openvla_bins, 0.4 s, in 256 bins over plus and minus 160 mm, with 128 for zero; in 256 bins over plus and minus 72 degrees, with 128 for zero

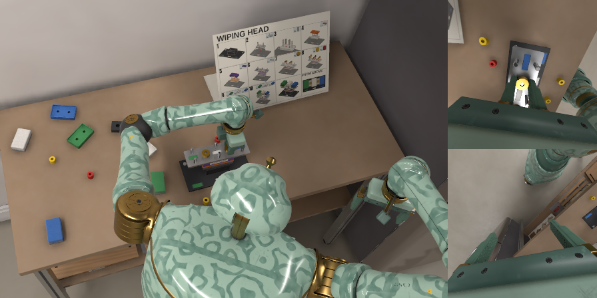R 395 162 1338, -9 50 86, -95 -30 7, 110. L 17 -6 1627, -9 50 86, 27 84 -47, 25. Base. Camera 1506, 9 -50 -86

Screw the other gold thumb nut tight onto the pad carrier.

128 128 128 128 128 128 255 128 128 128 128 128 128 86 128 128 128
